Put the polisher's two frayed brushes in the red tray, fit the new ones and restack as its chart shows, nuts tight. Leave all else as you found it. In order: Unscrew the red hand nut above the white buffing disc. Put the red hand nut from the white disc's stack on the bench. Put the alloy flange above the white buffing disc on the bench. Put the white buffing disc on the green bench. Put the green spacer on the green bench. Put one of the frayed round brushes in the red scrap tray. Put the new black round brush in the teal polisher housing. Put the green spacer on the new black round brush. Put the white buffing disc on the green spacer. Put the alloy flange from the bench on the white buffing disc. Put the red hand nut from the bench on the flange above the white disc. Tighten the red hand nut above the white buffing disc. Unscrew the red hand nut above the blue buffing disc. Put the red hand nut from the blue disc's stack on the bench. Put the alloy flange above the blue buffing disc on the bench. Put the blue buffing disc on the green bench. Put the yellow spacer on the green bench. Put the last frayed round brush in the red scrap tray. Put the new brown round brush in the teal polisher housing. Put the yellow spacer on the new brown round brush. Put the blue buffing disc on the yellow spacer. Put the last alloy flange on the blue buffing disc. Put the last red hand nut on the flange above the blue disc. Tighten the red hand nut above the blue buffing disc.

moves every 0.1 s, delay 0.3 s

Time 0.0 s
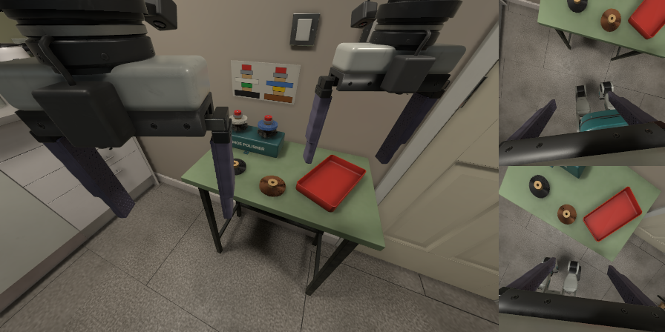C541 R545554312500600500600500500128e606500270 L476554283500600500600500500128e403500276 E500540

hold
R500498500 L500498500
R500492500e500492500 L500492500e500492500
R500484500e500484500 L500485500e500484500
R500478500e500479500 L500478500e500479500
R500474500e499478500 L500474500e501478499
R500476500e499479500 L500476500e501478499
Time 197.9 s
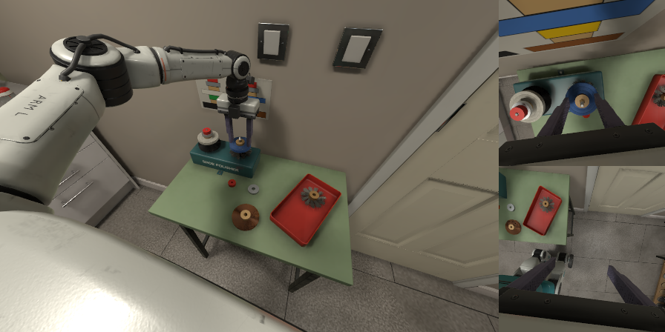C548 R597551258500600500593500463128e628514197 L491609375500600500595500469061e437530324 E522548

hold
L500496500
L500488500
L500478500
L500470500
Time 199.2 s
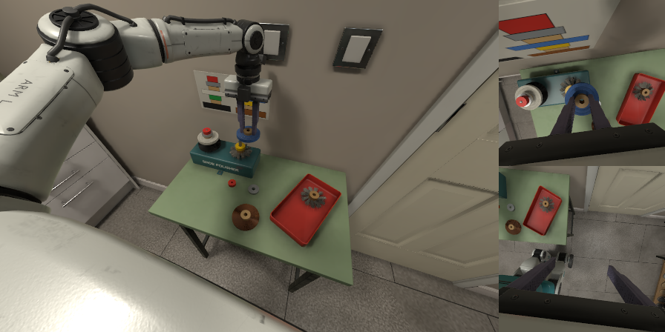C548 R597551258500600500593500463128e628514197 L502594369500600500595500469032e443522322 E522548

L528544485
L523548488
L516550492
L510550495
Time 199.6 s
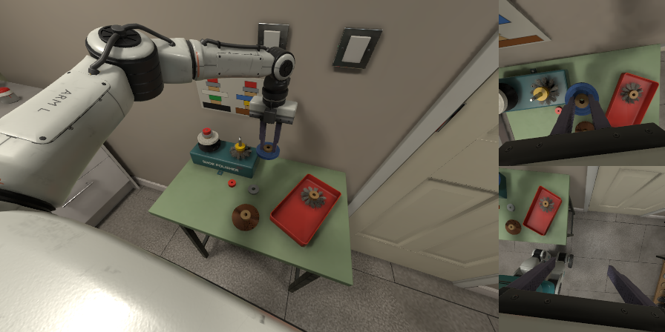C548 R597551259500600500593500463128e628514197 L519607360499600500595501469032e455528323 E522548

L506543497
L503530498e508514498
L501518500
L500509501
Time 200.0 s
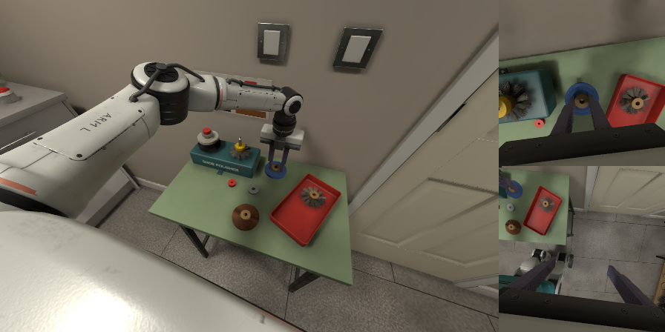C548 R597551258500600500593500463128e628514197 L526628356500600500595500469032e463540322 E522548

L500505500
hold
hold
hold
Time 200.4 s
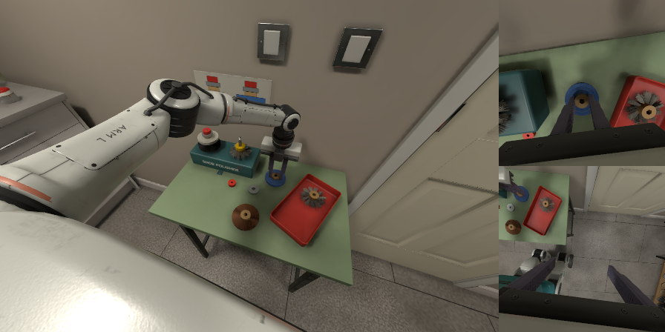C548 R597551258500600500593500463128e628514197 L527638356500600500595500469032e465545321 E522548

L500500500500500500529
hold
hold
hold
hold
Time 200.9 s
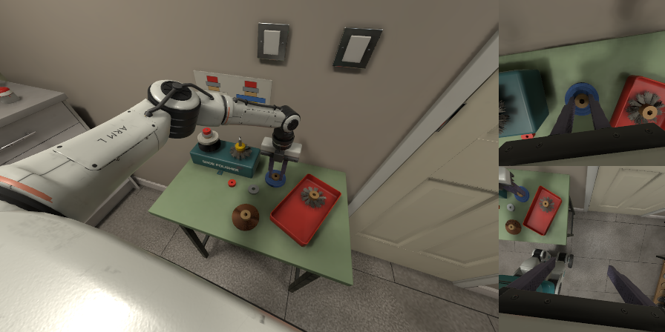C548 R597551258500600500593500463128e628514197 L527638355500600500595500469032e465545321 E522548

hold
L500496500
L500488500
L498475501
L496461502
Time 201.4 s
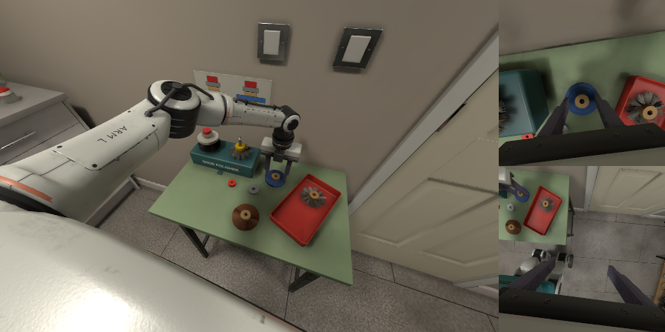C548 R597551258500600500593500463128e628514197 L527638355500600500595500469061e465545321 E522548

L491452505
L485450508e483471502
L478453512e479473501
L472457515e477478501
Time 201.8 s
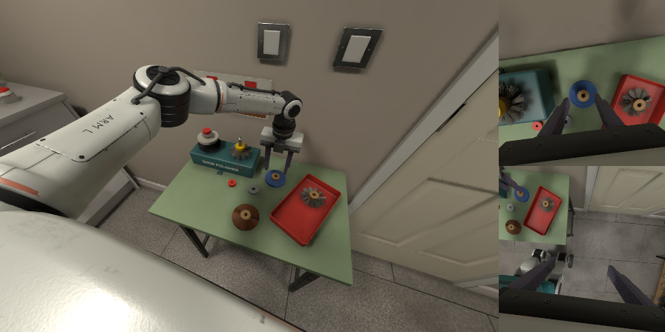C548 R597551258500600500593500463128e628514197 L526625356500600500595500469061e462539322 E522548

L467462518e475482500
L463467521e474485499
L459476522e474490499
L456485524e474495499
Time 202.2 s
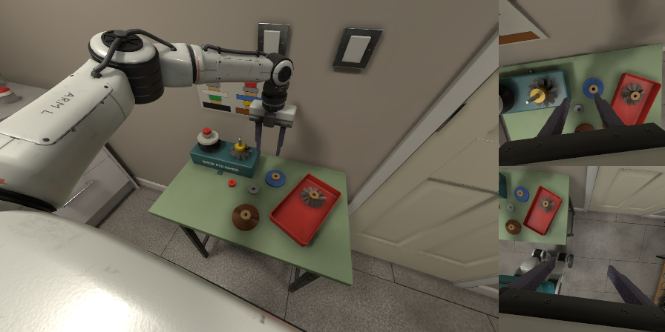C548 R597551258500600500593500463128e628514197 L516605362500600500595500469061e453528323 E522548

L460498522
L471512516
L484527509
L494537504
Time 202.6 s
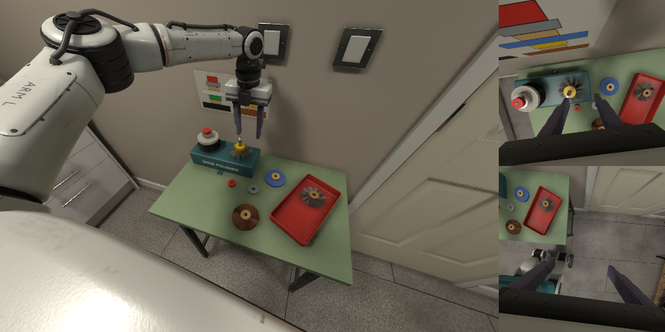C548 R597551259500600500593500463128e628514197 L497596372500600500595500469061e441524323 E522548

L499537501
L500528500
L501517500e503505501
L501508500
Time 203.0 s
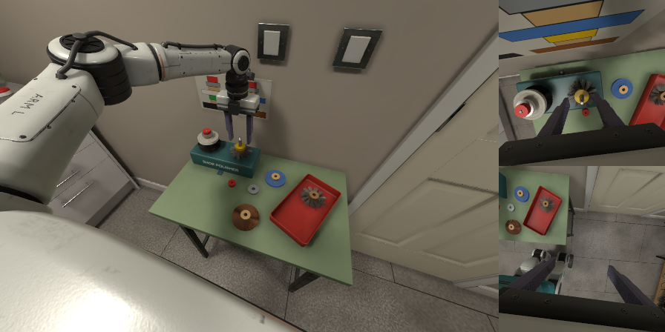C548 R597551258500600500593500463128e628514197 L491609375500600500595500469061e437529324 E522548

L500502500
hold
L500500500
hold
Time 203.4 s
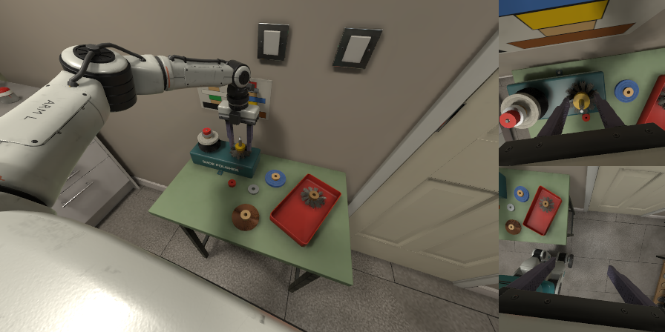C548 R597551258500600500593500463128e628514197 L491615375500600500595500469061e438533324 E522548

hold
L500500500500500500460
L500500500500500500460
L500500500500500500460
L500500500500500500460
L500500500500500500461
hold
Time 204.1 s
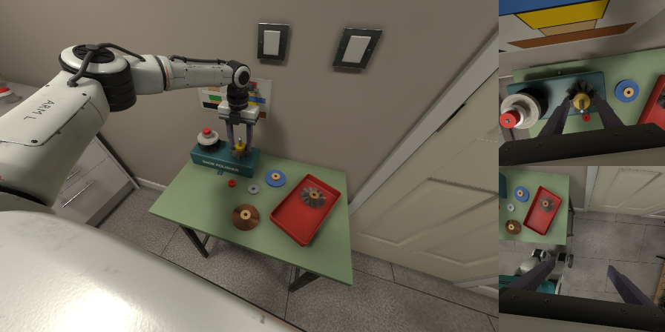C548 R597551258500600500593500463128e628514197 L491615375500600500595500469048e438533324 E522548

L500496500
L500488500
L500477500
L500469500
L498467498
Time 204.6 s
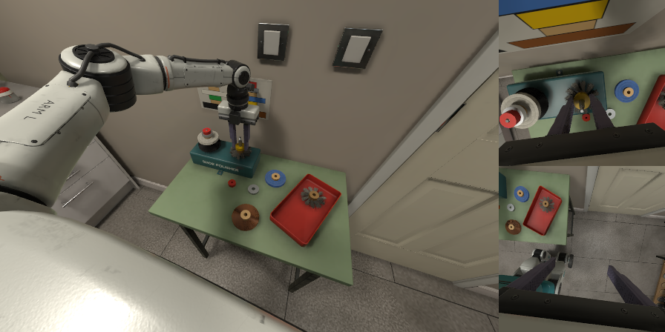C548 R597551258500600500593500463128e628514197 L491615375500600500595500469038e438532324 E522548

L494470496
L484480489e478486494
L470492479e460488490
L460505472
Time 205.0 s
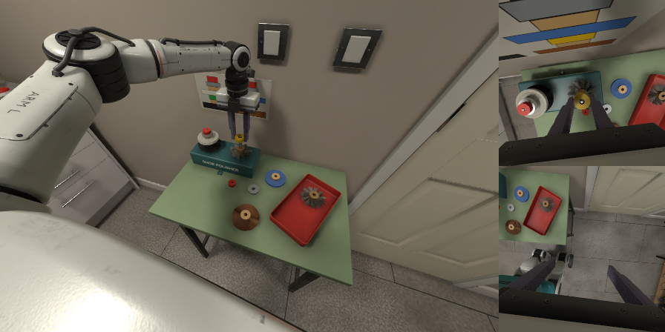C548 R597551258500600500593500463128e628514197 L491603375500600500595500469038e437528323 E522548

L458518471
L462530474
L468539478
L474545482e475515490
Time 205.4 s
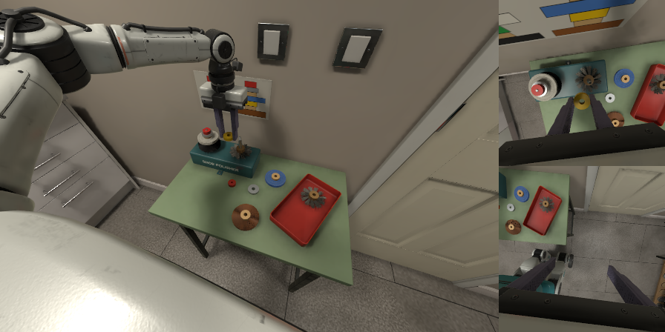C548 R597551259500600500593500463128e628514197 L480598367500600501595500469038e421523319 E522548

L480549486e485514494
L486552490
L491552494
L494544497
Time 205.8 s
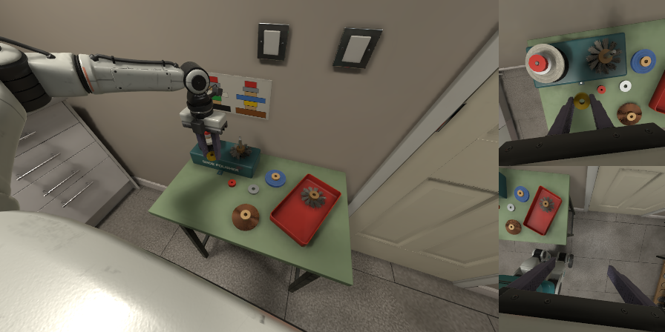C548 R597551258500600500593500463128e628514197 L466614357500600500595500469038e406529314 E522548

L498531499
L500519499
L500510500
L500505500
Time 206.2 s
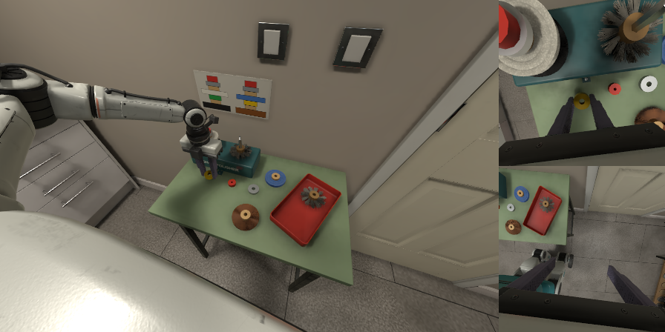C548 R597551258500600500593500463128e628514197 L461635353500600500595500469038e405537314 E522548

hold
hold
hold
L500501500500500500523
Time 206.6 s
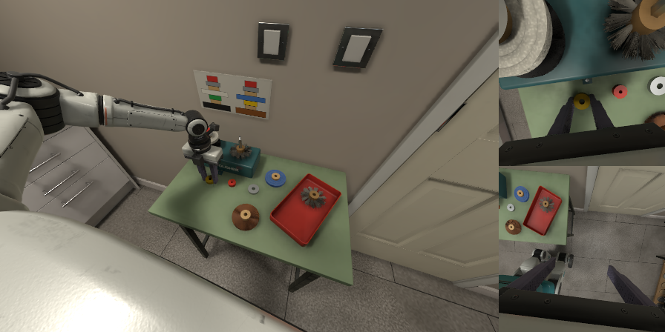C548 R597551259500600500593500463128e628514197 L461641353500600500595500469038e406540315 E522548

hold
hold
hold
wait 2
L501496500
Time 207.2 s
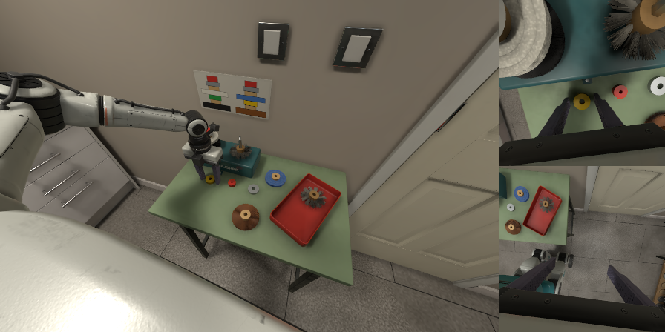C548 R597551258500600500593500463128e628514197 L461641353500600500595500469059e406540315 E522548

L501489500
L501477500e496487497
L501464501
L503455503
L506451505
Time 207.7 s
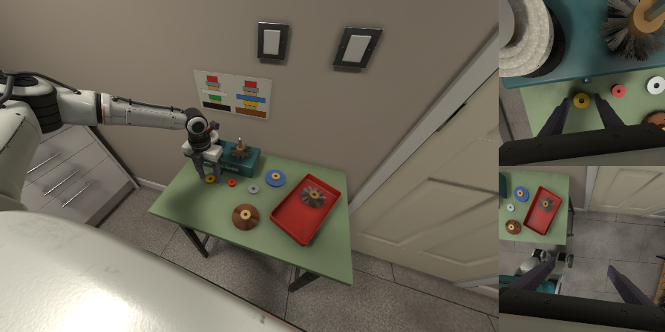C548 R597551258500600500593500463128e628514197 L461638353500600500595500469061e405539315 E522548

L511452507
L516453510e512481504
L521457514e521481508
L527462519e528482510
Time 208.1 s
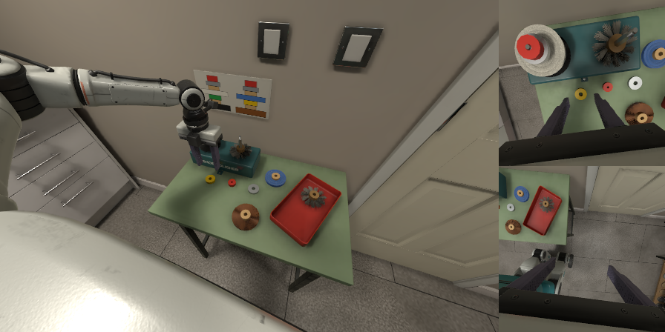C548 R597550258500600500593500463128e628514197 L463618355500600500595500469061e403532313 E522548

L532470522
L537478526
L539490526
L538502526
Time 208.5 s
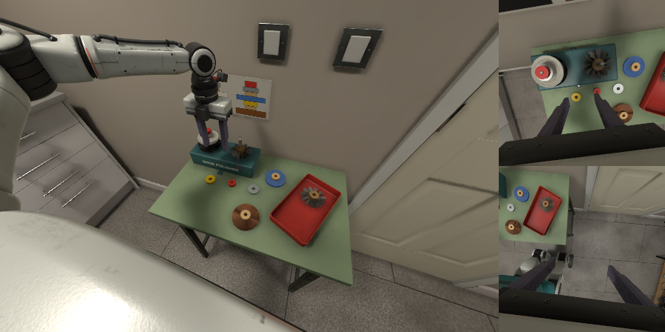C548 R597551259500600500593500463128e628514197 L471602361500600500595500469061e412524316 E522548

L529514520
L515523512
L504531505
L500537502e501514502
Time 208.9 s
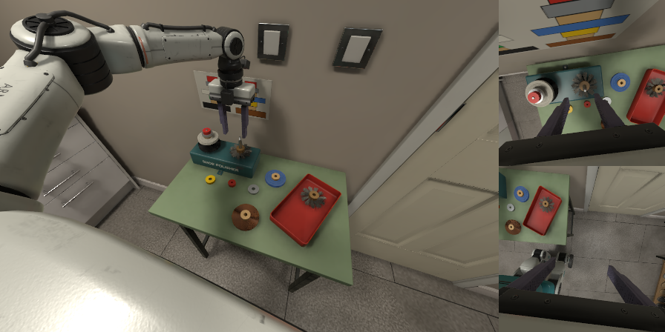C548 R597551258500600500593500463128e628514197 L489598373500600499595500469061e432524322 E522548

L500535501
L501525501
L500515500
L500507500
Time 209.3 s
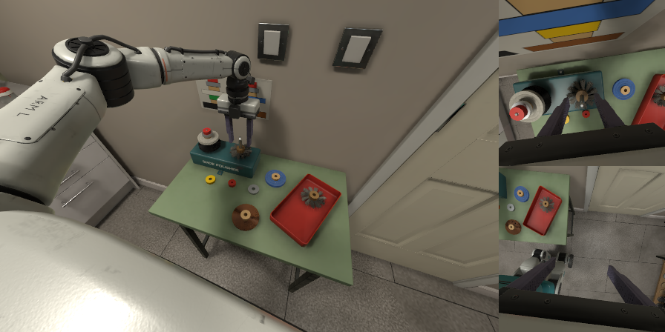C548 R597551258500600500593500463128e628514197 L491611375500600500595500469061e438530324 E522548

L500503500
hold
hold
L500500500500500500460
